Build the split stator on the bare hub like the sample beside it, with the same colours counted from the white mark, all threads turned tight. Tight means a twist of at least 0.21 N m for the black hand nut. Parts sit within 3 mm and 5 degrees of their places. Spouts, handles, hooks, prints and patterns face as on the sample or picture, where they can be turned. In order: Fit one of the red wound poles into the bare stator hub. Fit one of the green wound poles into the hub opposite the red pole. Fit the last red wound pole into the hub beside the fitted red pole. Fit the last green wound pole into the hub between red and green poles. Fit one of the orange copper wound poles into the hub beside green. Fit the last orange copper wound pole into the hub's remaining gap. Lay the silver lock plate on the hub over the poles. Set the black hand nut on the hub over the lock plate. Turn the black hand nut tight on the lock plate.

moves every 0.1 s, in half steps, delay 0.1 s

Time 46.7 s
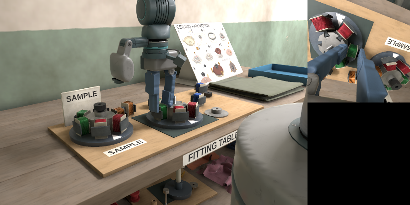C517 R499558415499600500423499436030e525413369

hold
hold
hold
hold
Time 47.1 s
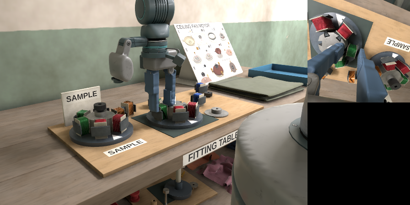C517 R498557414499600500424499436040e525413369

hold
R499488496
R499476496
R500458498500498502500
R499450506500494500500
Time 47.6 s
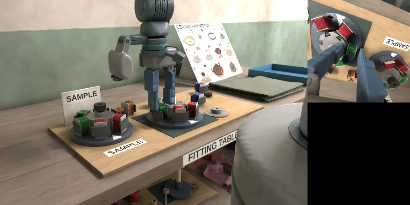C517 R498554414499600500424499436040e526410367

R501456522500480500500
R500472539500464500500
R501486559500446500500
R502494575500432500500
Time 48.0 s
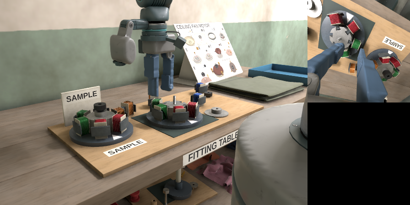C517 R498546420499600500437499422040e528410367

R503498587500424500500
R503500589500422500500
R504512581502428500500
R503524569502436500500
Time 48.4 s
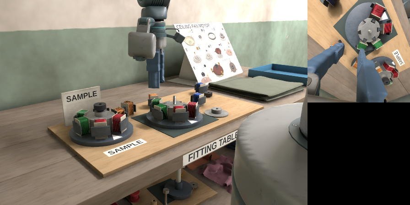C517 R498547439499600499487498401040e528418377

R501532551502450500500
R500536535502466502500
R500528518502482502500
R502516508502492500500
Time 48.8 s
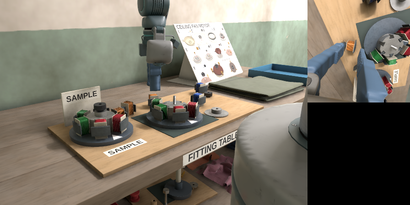C517 R498554449500600499520499402040e527427384

R500504500
R500500498502500500500
hold
hold
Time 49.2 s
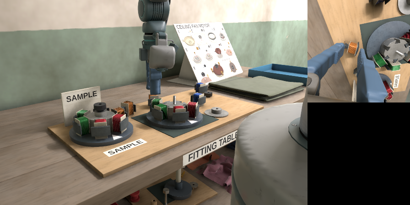C517 R499556450500600500522500402040e527427384

hold
hold
R499496496
hold
R499496496
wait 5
R500500498500498500500
R500506498
R502512498
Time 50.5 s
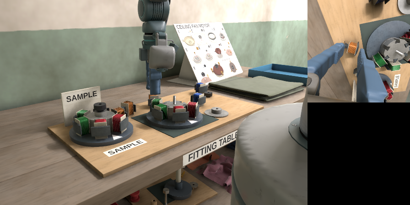C517 R499556450500600500522500403040e526428385

R502514498
R501514496
R499514496
R500510498
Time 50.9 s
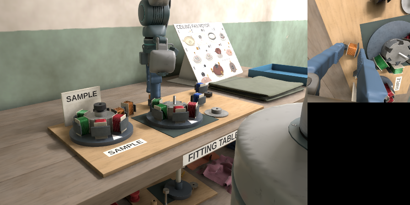C517 R499559450500600500523500403040e526430386

R500504498
R500500500
R500498500500498500481
hold
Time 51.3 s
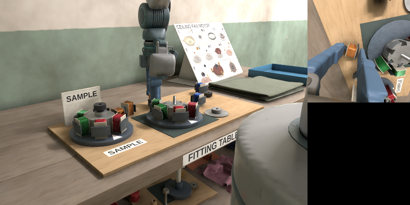C517 R499561450500600500523500403040e526431386

hold
hold
hold
hold
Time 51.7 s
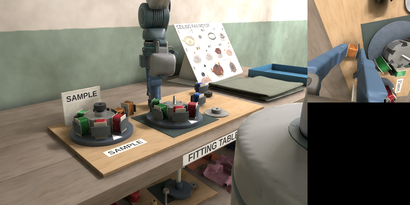C517 R499561450500600500523500403030e526430386

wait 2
R499488496
R499474496502502500500
R502448498502512500500
R503430497500524500500
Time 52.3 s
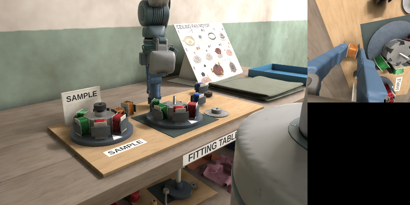C517 R499556450500600500520500402030e526427384

R505424495500542500500
R505432495500558500500
R507450492500572500500
R508472492500580500500
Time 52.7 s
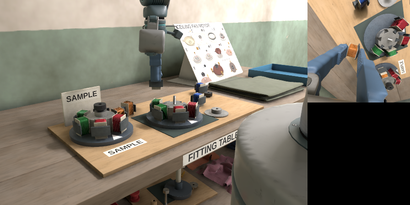C517 R500543449500600500480500402030e529420379

R510488492500584500500
R510494492502586500500
R510496492502586500500
R508496492500584500500
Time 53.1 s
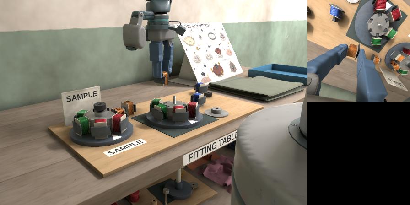C517 R502541448500600500426500432030e531418378

R508496492500584500500
R510498492500586498500
R510496492502586498500
R510496492502584500500
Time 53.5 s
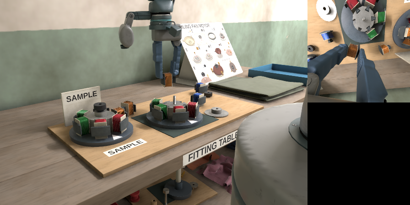C517 R504542447500600500401500489030e531417377

R508496492502584500500
R510496492500586500500
R510496492500586500500
R510496492500586498500
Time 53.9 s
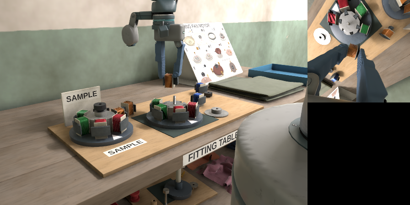C517 R506541446500600500413500549030e533416377

R510498492502584498500
R508498492502582498500
R508504490502576500500
R507514492500564500500
